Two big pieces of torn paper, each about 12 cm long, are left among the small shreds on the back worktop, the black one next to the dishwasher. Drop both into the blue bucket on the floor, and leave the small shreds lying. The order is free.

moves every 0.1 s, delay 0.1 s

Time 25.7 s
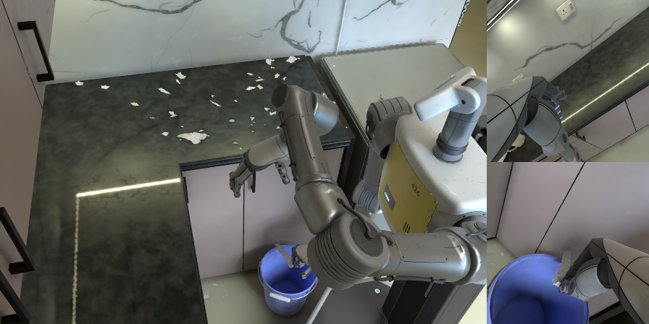C545 R555930526486598513456482588000t518545635i518558636m507548567r489547560e610812519 L509711444500600500598500520104t509510633i525388635m506387635r489387631e542663363

Rt507545472
Rt507545472
Rt507545472
Rt507545472
Rt507545472
Rt507545472
Rt507545472
Rt507545472
Rt507545472
Rt507545472
Rt507545472
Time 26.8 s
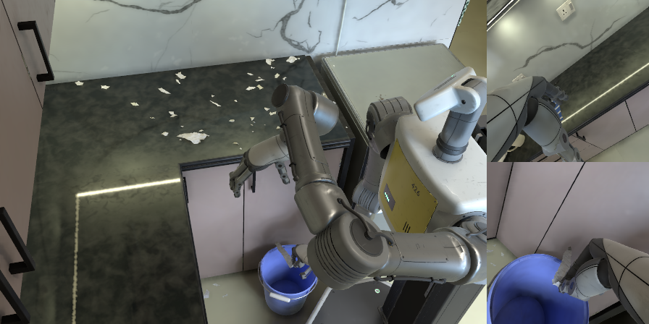C545 R555930526486598513456482588000t518545635i518558636m507548567r489547560e610812519 L509711444500600500598500520104t509510633i525388635m506387635r489387631e542663363

Rt507545472
Rt507545472
Rt507545472
Rt507545472
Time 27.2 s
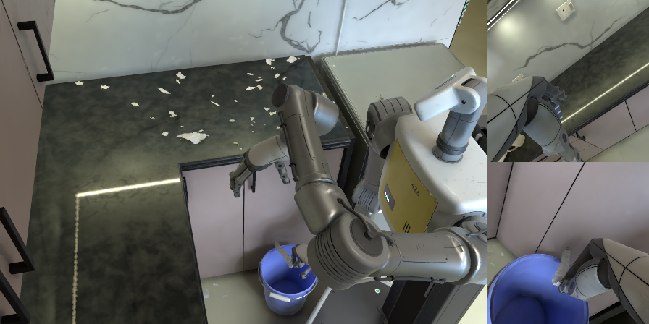C545 R555930526486598513456482588000t518545635i518558636m507548567r489547560e610812519 L509711444500600500598500520104t509510633i525388635m506387635r489387631e542663363

Rt507545472
Rt507545472
Rt507545472
Rt507545472
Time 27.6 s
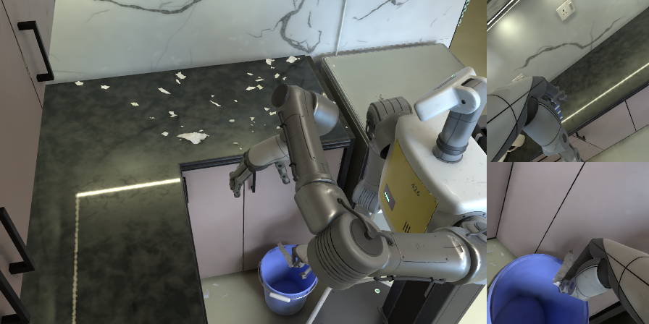C545 R555930526486598513456482588000t518545635i518558636m507548567r489547560e610812519 L509711444500600500598500520104t509510633i525388635m506387635r489387631e542663363

Rt507545472
Rt507545472
Rt507545472
Rt507545472
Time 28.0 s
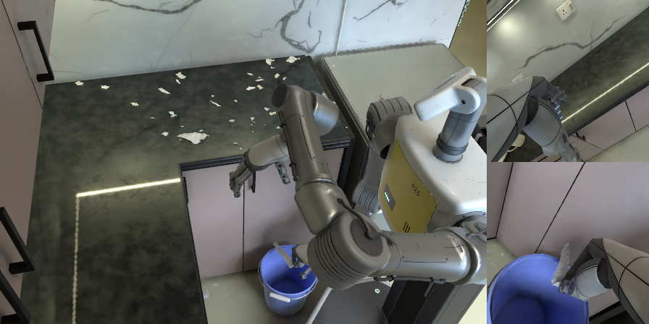C545 R555930526486598513456482588000t518545635i518558636m507548567r489547560e610812519 L509711444500600500598500520104t509510633i525388635m506387635r489387631e542663363

Rt507545472
Rt507545472
Rt507545472
Rt507545472
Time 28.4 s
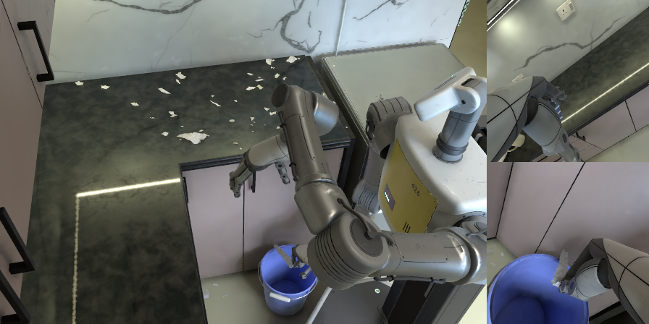C545 R555930526486598513456482588000t518545635i518557636m507548567r489547560e610812519 L509711444500600500598500520104t509510633i525388635m506387635r489387631e542663363

R502499498t507545472
R508499490t507545472
R513499482t507544473i510455471
R510499486t503531483i506468482m500500503r500499502
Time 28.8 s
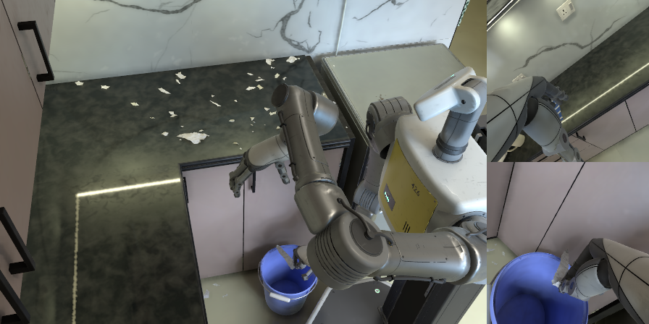C545 R558930522486598513456482588000t518545635i518557636m507548567r489547560e612812517 L509711445500600500598500520104t509510633i525388635m506387635r489387631e542663363

Rt499503496i501496496m500499506r500499506
R501500500t497483500i498518500m500499511r501497509
Rt497479500i498521500m500499509r501498508
Rt496478501i498522500
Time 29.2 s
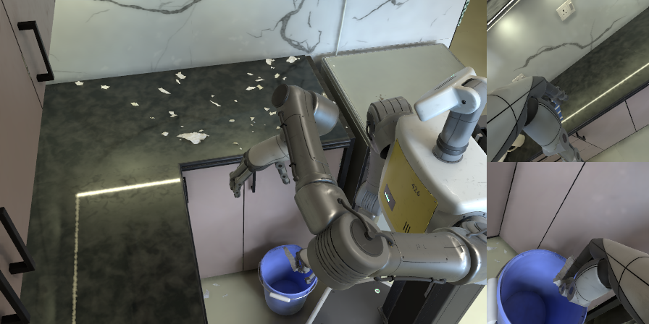C545 R559930521486598513456482588009t516533634i517569636m507547578r489544569e612812516 L509711445500600500598500520104t509510633i525388635m506387635r489387631e542663363

Rt498490500i499508500m500500502r500500503
Rt500498500i500501500m500500501
Rt500502500i500498500m500500501
Ri500498500
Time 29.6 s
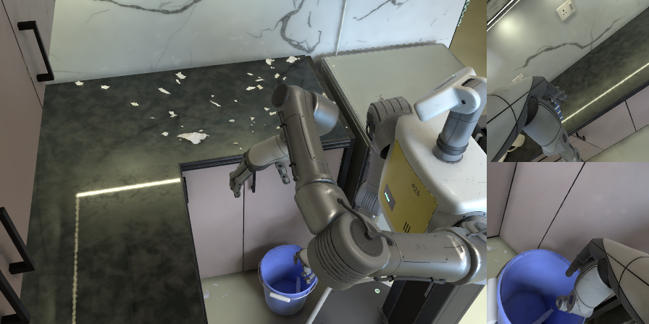C545 R559930521486598513456482588022t514524634i516578635m507547580r489544572e612812516 L509711444500600500598500520104t509510633i525388635m506387635r489387631e542663363

hold
hold
hold
hold
R490483495503501499500t500499500i500501500
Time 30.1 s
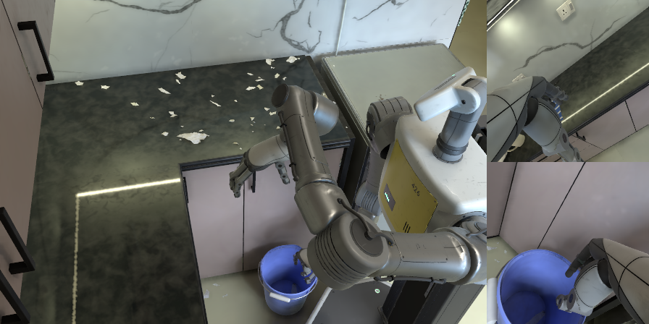C545 R559930521486598513456482588021t514525634i516577635m507547580r489544572e612812516 L509711444500600500598500520104t509510633i525388635m506387635r489387631e542663363

R479465489506501499500t499495500i500504500
R473453486507500501500t499492500i500508500
R470448485507498503500t498490500i500510500
R470445485506498506500t499490500i500510500e508498508
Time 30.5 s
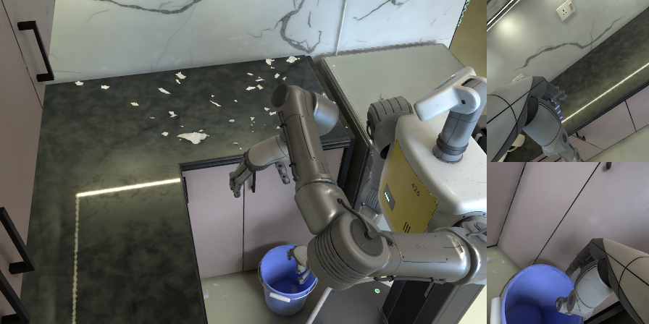C545 R548912516486597522456474586031t513518634i516584636m507547580r489544572e618811519 L509711444500600500598500520104t509510633i525388635m506387635r489387631e542663363

R472444485505497508500
R473444486504496509500
R472444487503495510500
R473443488502495511500e501498513
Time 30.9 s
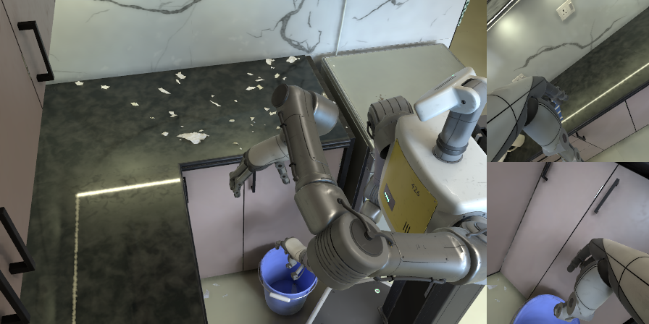C545 R535888510473593525455465582041t512511634i516591636m507547580r489544572e621810523 L509711444500600500598500520104t509510633i525388635m506387635r489387631e542664363

R473443488501494511500e495498518
R473443489500494510500e492498518
R472442490500493509500e491498515
R472443491500493507500e490499512
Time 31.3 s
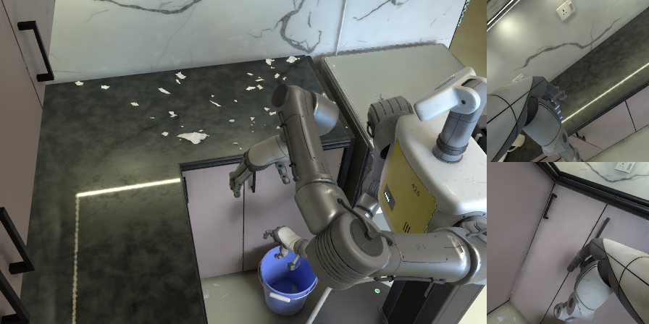C545 R523864505459588522453459578041t512511634i516591636m507547580r489544572e619809530 L509711444500600500598500520104t509510633i525388635m506387635r489387631e542663363

R471443492499493506500e486500511
R469442493499493505500e482500510
R468443495500493503500e477500508
R466444497500493501500e471501506
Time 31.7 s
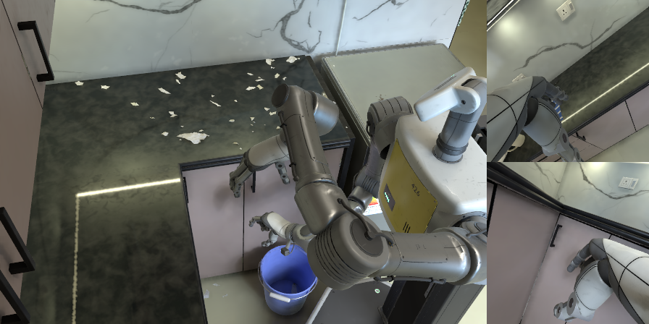C545 R509839502452586516448457573041t512511634i516591636m507547580r489544572e612808534 L509711444500600500598500520104t509510633i525388635m506387635r489387631e542663363

R465445499500493499500e466501504
R463446501501492497500e459500503
R461448503501492495500e452498502
R459450507502493493500e445495501
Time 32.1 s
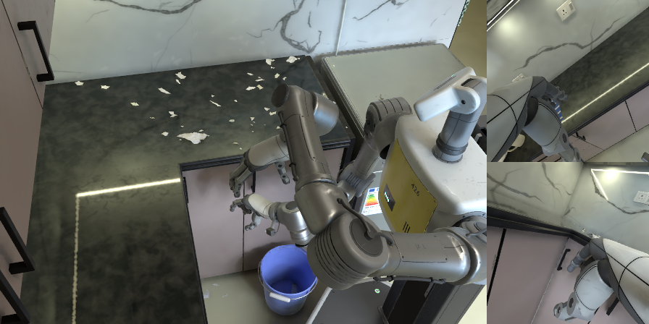C545 R493817502455589511437460567041t512511634i516591636m507547580r489544572e595808536 L509711445500600500598500520104t509510633i525388635m506387635r489387631e542664363

R457451510503493492500e440490502
R456454514503493490500e438484504
R455457519503492488500e437478507
R455460525504492487500e440473511
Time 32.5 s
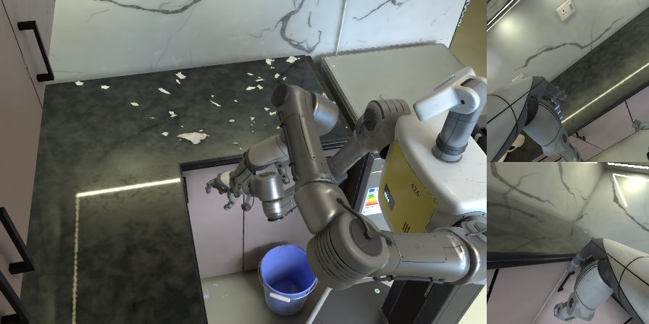C545 R474798509468594511424468557041t512511634i516591636m507547580r489544572e568802538 L509711444500600500598500520104t509510633i525388635m506387635r489387631e542663363

R456464530505492487500e444469514
R458469536505492487500e452466519
R461474543505491487500
R467480550505490487500e472461533
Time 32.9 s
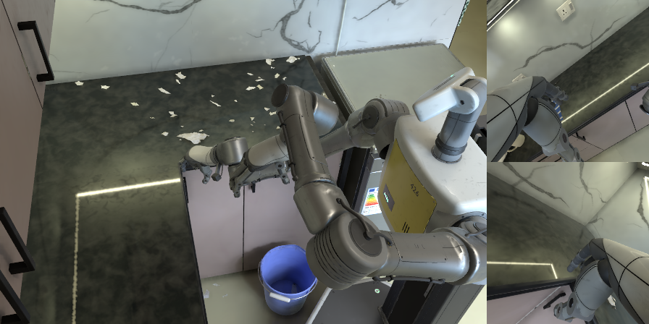C545 R456785524487598515412482545041t512511634i516591636m507547580r489544572e547787545 L509711445500600500598500520104t509510633i525388635m506387635r489387631e542663363

R473485556504490487500e482461537
R482492561504489489500e494468536
R490499563503488491500e505475535
R500505563502488493500e515482536
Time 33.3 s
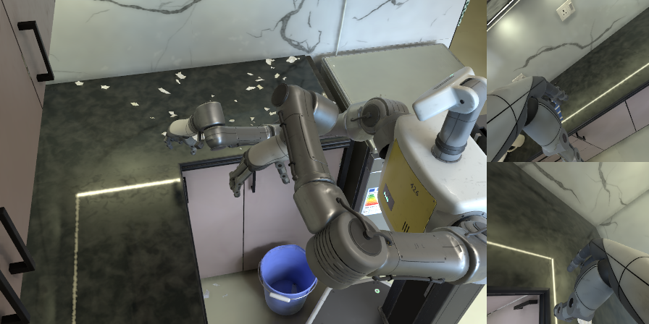C545 R447781550502598519404497528041t512511634i516591636m507547580r489544572e543773561 L509711445500600500598500520104t509510633i525388635m506387635r489387631e542663363

R508508563501487495500
R514511558499487498500
R517511552497488501500
R517510542496490503500
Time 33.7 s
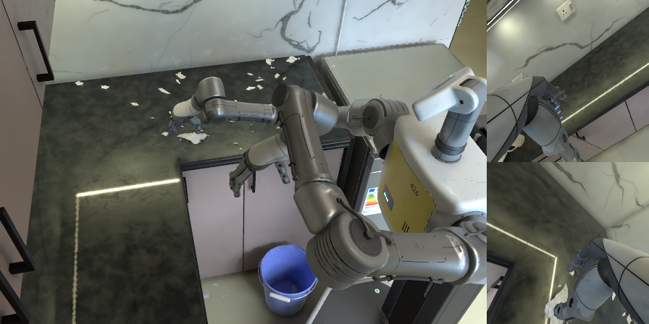C545 R451785575503598518400501509041t512511634i516591636m507547580r489544572e556769576 L509711445500600500598500520104t509510633i525388635m506387635r489387631e542663363

R515508531496491503500
R509505517497495502500
hold
hold
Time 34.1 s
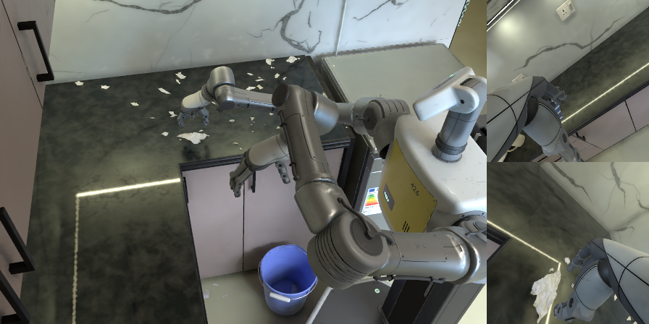C545 R455788584498599514400498500041t512511634i516591636m507547580r489544572e563768580 L509711445500600500598500520104t509510633i525388635m506387635r489387631e542664363

hold
hold
hold
R502498499
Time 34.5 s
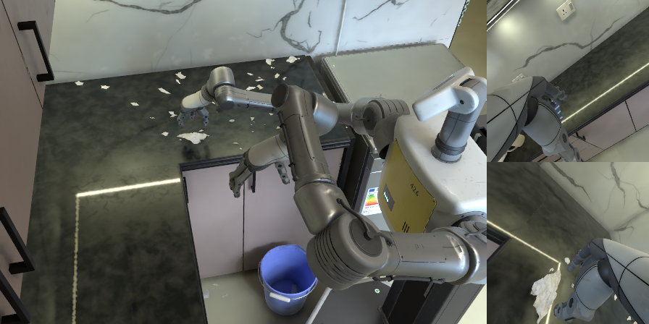C545 R455788584499599514400498501041t512511634i516591636m507547580r489544572e563768580 L509711445500600500598500520104t509510633i525388635m506387635r489387631e542664363

R503498499
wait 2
R501499499
hold
R500505499
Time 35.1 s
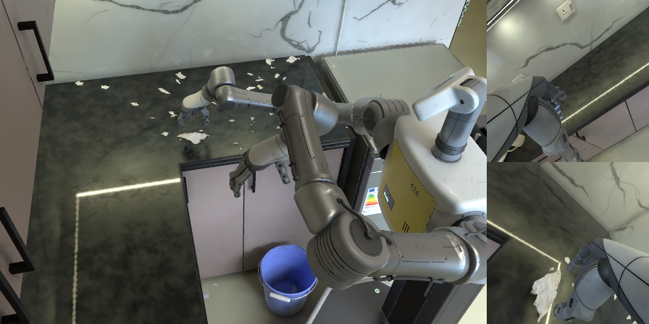C545 R455788583499599514400498501041t512511634i516591636m507547580r489544572e563769580 L509711445500600500598500520104t509510633i525388635m506387635r489387631e542664363

R499515499500501500500
R500522500500502500500
R500524500
R501520500
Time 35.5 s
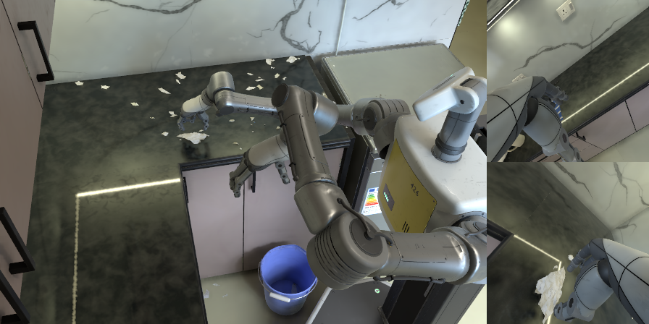C545 R455796584499599514400499502041t512511634i516591636m507547580r489544572e564772578 L509711445500600500598500520104t509510633i525388635m506387635r489387631e542664363

R501515499
R501509499
R501504499
hold
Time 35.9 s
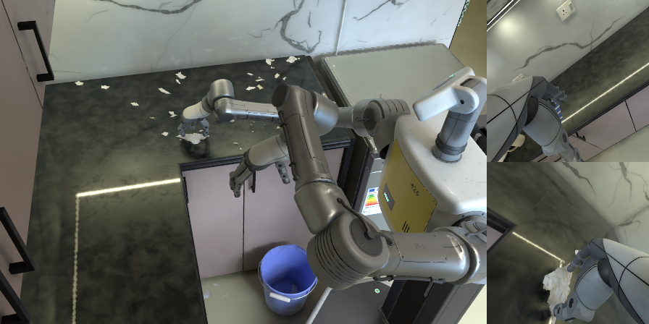C545 R454801584499599514400499502042t512511634i516591636m507547580r489544572e565773577 L510711444500600500598500520104t509510633i525388635m506387635r489387631e542663363

hold
Rt501505500i500497500
Rt501506500i500495500
hold
Rt500504500i500495500
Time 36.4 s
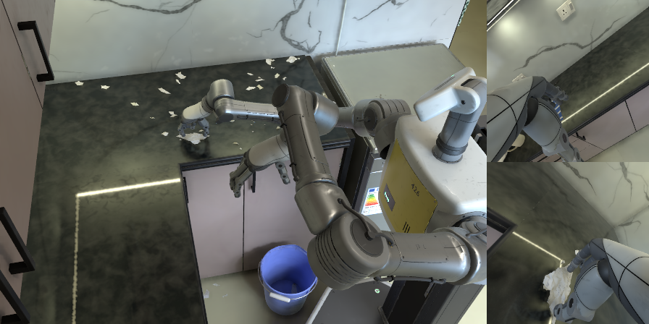C545 R454801584499599514400499502041t512511634i516589635m507547580r489544572e565773577 L510711444500600500598500520104t509510633i525388635m506387635r489387631e542664363

Ri500495500
hold
Rt500499500i501495500
Ri501495500
Rt500499500i501495500
Ri501495500
Rt500499500i501495500
Ri501495500
Ri501495500
Ri501495500
Ri501495500
Ri500495500
Ri500495500
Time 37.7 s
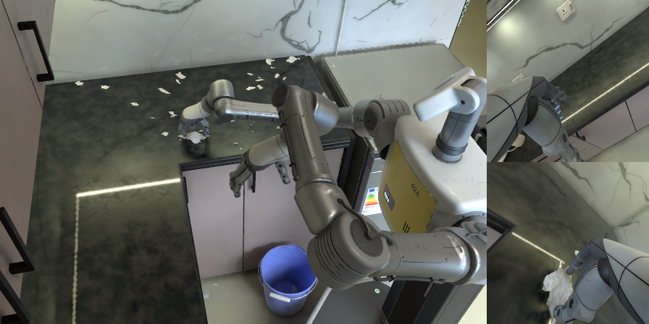C545 R454801583498599514400498502039t512509634i515582636m507547580r489544572e565774577 L509711444500600500598500520104t509510633i525388635m506387635r489387631e542664363

Ri500494500
Ri501494500
Ri501494500
Ri501493499
hold
Ri501493499
hold
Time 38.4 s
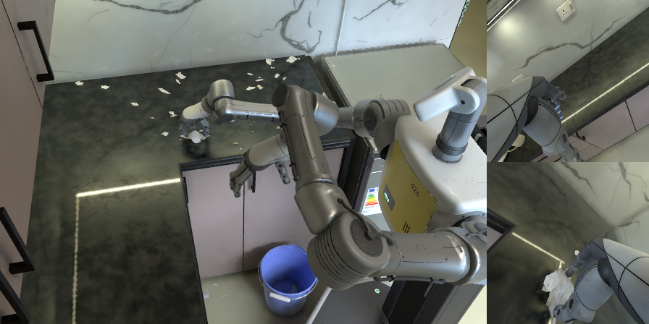C545 R454801583498599514400498502037t512509634i516577635m507547580r489544572e565774577 L509711444500600500598500520104t509510633i525388635m506387635r489387631e542664363

Ri500496500
hold
hold
Ri500495500
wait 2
Ri501494500
Ri501494500
Ri501493500
Ri501492499
Ri501491499
Ri501491499
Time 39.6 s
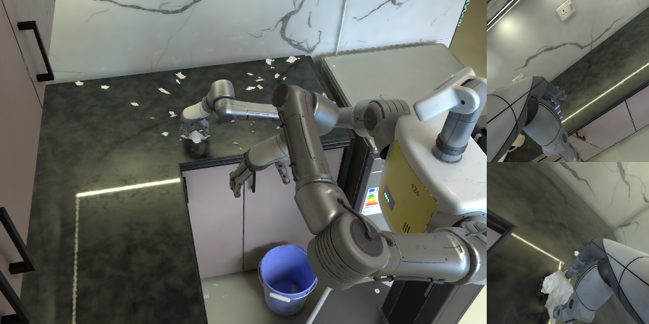C545 R454800583497599514400497502035t512509634i516573636m507547580r489544572e565774577 L509711444500600500598500520104t509510633i525388635m506387635r489387631e542664363

hold
Ri501492499
Ri501492499
hold
Ri501493499
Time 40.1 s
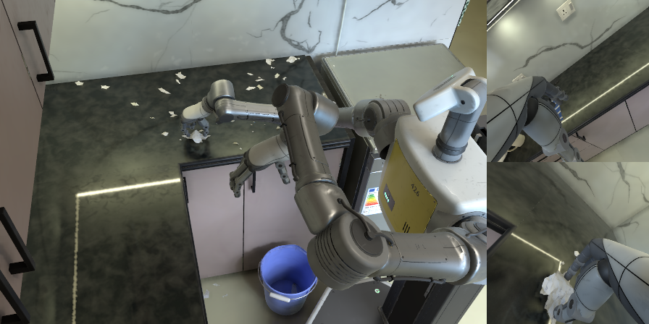C545 R454800583497599514400497502033t512509634i516569636m507547580r489544572e565774577 L509711444500600500598500520104t509510633i525388635m506387635r489387631e542664363

Ri501493499
Ri501493499
Ri501493499
Ri501493499
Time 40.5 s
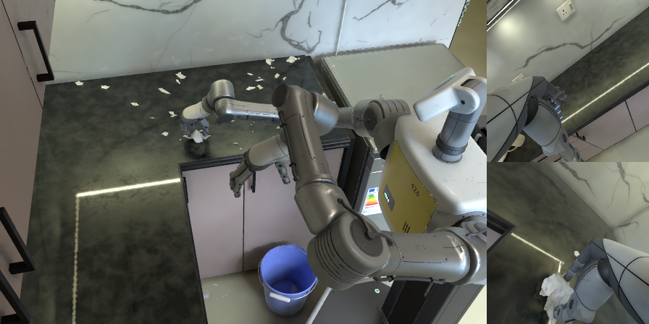C545 R454800583497599514400497502031t512509634i517565636m507547580r489544572e565774577 L509711444500600500598500520104t509510633i525388635m506387635r489387631e542664363

hold
Ri501493500
hold
Ri501492499
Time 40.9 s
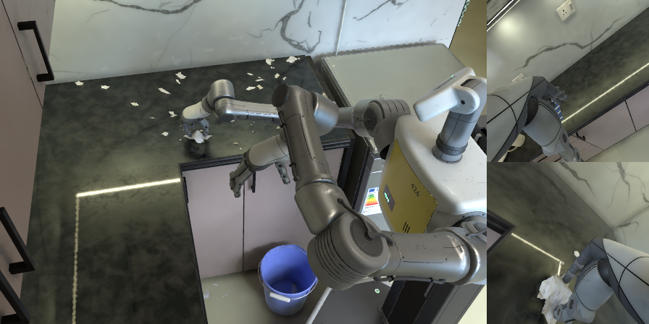C545 R454800583497599514400497502030t512509634i517562637m507547580r489544572e565774577 L510711444500600500598500520104t509510633i525388635m506387635r489387631e542664363

Ri502490498
hold
Rt501512500i502489497r500500499
R503504499t503531496i505475489m500500497r500500497
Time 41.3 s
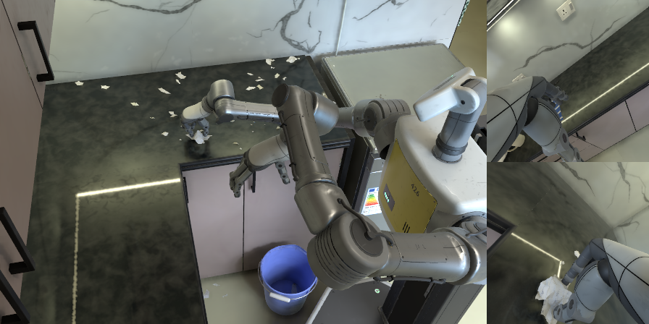C545 R454801584498599514400498502024t512509634i519552635m507547580r489544572e565774577 L509711445500600500598500520104t509510633i525388635m506387635r489387631e542664363

Rt505548488i508464477
Rt506551483i509464472m500500496r500500497
Rt504541484i506474478m500500497r500500497
Rt504540484i506475479m500500497r500500497
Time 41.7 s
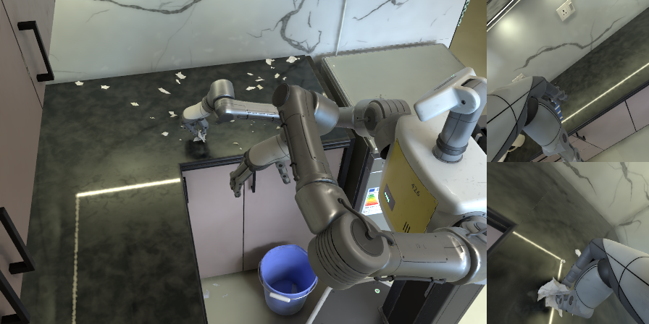C545 R455801584499599514400499502000t515527633i521538629m507547576r489544568e565774577 L510711445500600500598500520104t509510633i525388635m506387635r489387631e542664363

Rt504541484m500500497r500500497
Rt504541483m500500497r500500497
Rt505542482m500500497r500501497
Rt505542482m500500497r500501497
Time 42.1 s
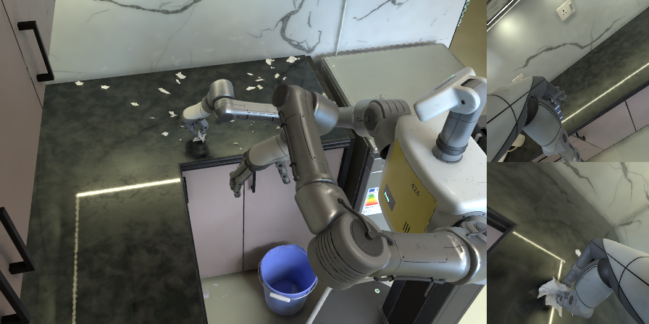C545 R455801584499599514400499502000t515527633i521538629m507547572r489544564e565774577 L510711445500600500598500520104t509510633i525388635m506387635r489387631e542664363

Rt505542482m500500497r500501497
Rt505542482m500501497
Rt505542482r500501498
Rt505542482m500501498
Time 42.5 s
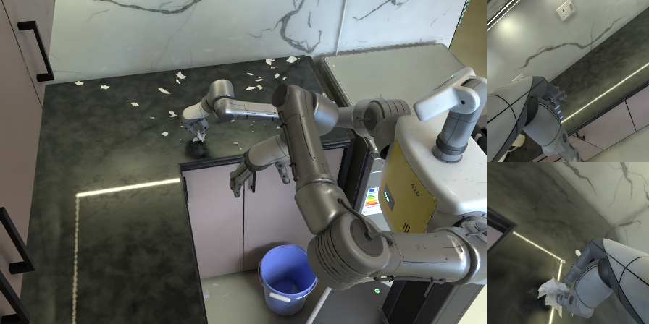C545 R454801583499599514400499502000t515528633i521538629m507548568r489546561e565774577 L509711444500600500598500520104t509510633i525388635m506387635r489387631e542664363

R501502499t505542482m500501499r500501499
R501493499t505542482
R501480499t505542482
R502467498t505543482
R503463495t504538486i505477483
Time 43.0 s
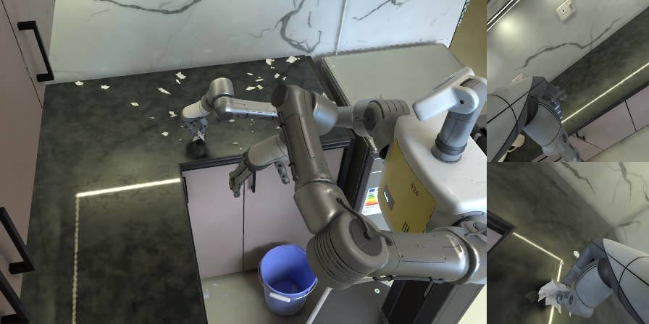C545 R454796584499599514400499503000t515528633i521539629m507549568r489546560e564771579 L509711445500600500598500520104t509510633i525388635m506387635r489387631e542664363

R503466494t503530490i504484489m500501498r499501499
R502472494t502522494i502490494
R502483495t502520495i502492495m500500499
R501492497t502520495m500499501
